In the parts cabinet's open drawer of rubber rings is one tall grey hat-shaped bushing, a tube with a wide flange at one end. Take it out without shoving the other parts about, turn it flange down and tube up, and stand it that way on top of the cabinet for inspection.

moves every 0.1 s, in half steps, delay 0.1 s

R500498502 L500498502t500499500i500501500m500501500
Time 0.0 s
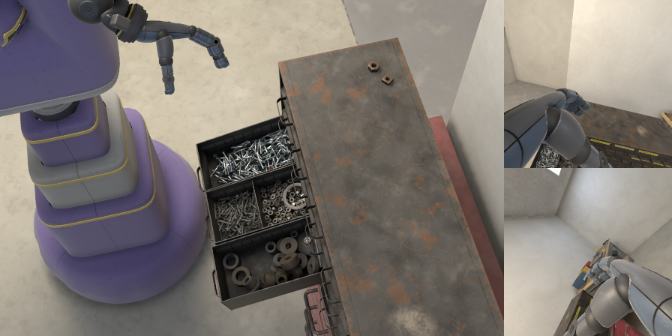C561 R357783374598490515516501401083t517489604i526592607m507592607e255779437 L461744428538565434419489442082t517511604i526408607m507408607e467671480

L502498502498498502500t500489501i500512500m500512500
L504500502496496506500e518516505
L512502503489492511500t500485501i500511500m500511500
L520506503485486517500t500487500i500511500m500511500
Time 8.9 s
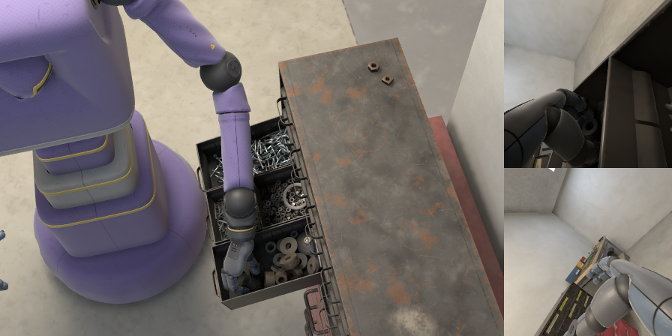C561 R357818375598490516516501401083t517489604i526592607m507592607e252812433 L470898388542585467558503582036t517486605i526434606m507434606e462821484

L500492500t500496500i500505500m500505500
L498490500i500504500m500504500
L498484498t500498501i500504501m500504501
L498478500t500502500i500499500m500505500
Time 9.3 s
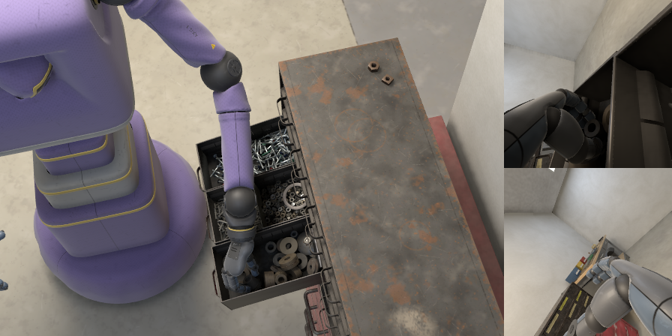C561 R357818375598490516516501401083t517489604i526592607m507592607e252812433 L470897388541585467558503582026t517481605i526439606m507439606e462821484

L498466500t500499500i500501500m500501500
L496452502t501491498i500505498m500502499
L494440504t501484496i500509496m500505498
L494434504t501483496i500511496m500505498
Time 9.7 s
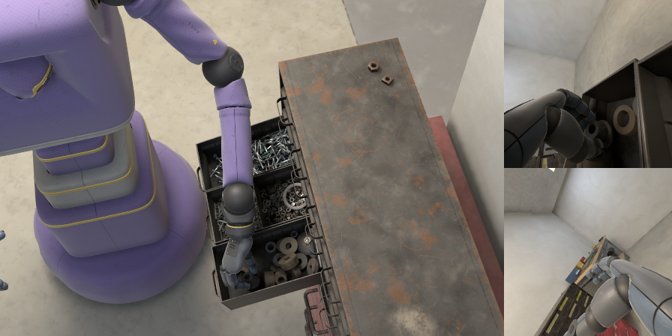C561 R357818375598490516516501401083t517489604i526592607m507592607e252812433 L469890388542585467558503582024t517481605i526440606m507440606e463821487

L494440504t502484496i500512496m500506498
L494450504t503484496
L496462504
L498474504t504484496
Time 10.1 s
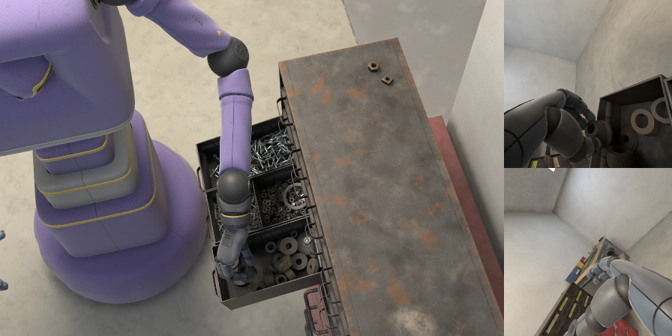C561 R357818375598490516516501401083t517489604i526592607m507592607e252812433 L468878389542585467558503582021t515478605i526442606m507442606e466820492

hold
hold
hold
L498496502
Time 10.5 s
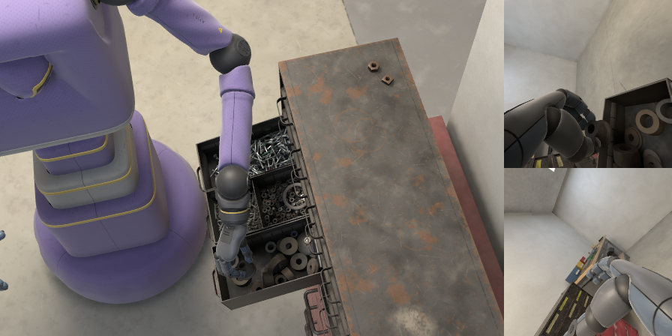C561 R357818375598490516516501401083t517489604i526592607m507592607e252812433 L468875389542585467558503582021t515478605i526442606m507442606e467819493

L498494502
L500486504500496500500
L504474506500492502500
L505452510500488506500
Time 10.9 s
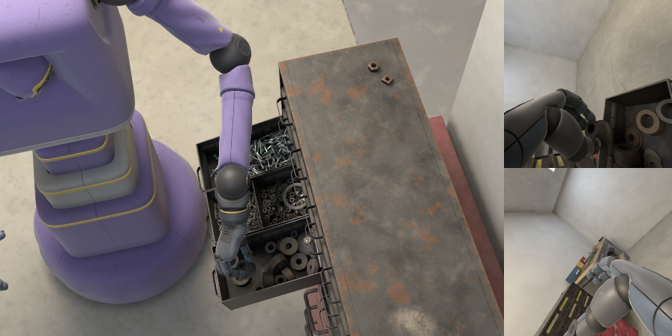C561 R357818375598490516516501401083t517489604i526592607m507592607e252812433 L468873389542585468557503582021t515478605i526442606m507442606e467819494

L509430515499482510500
L515412523499476512500t505484496
L519400527497472514500
L524398531497470514500e513488523
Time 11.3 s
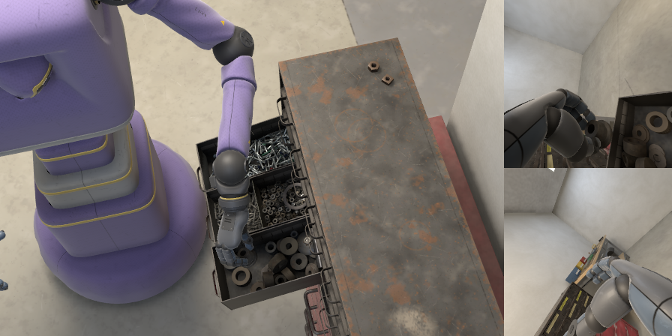C561 R357818375598490516516501401083t517489604i526592607m507592607e252812433 L471860393540588473545507589021t515478605i526442606m507442606e469818498

L530400534499470514500e515484519
L534402538499470514500e521478517
L538406540499472514500e523474517
L544412544499472514500e523474517
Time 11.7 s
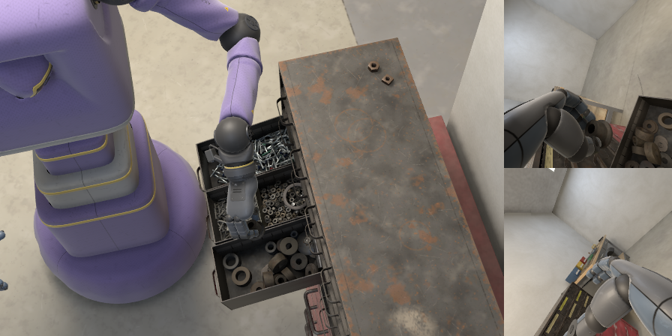C561 R357818375598490516516501401083t517489604i526592607m507592607e252812433 L477838400535591481523512597021t516479605i526442606m507442606e473814504

L548414549499470514500e521472519
L553420553499470514500e519474521
L559426555499472514500
L563436557499472516500
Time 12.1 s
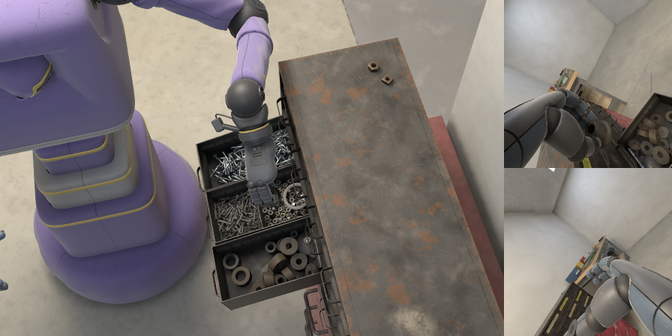C561 R357818375598490516516501401083t517489604i526592607m507592607e252812433 L488820411529595488499513599021t516479605i526442606m507442606e478808509

L569444562499470514500
L573458564499470514500t505483496i500511497
L577472564499470514500
L575492562499472512500
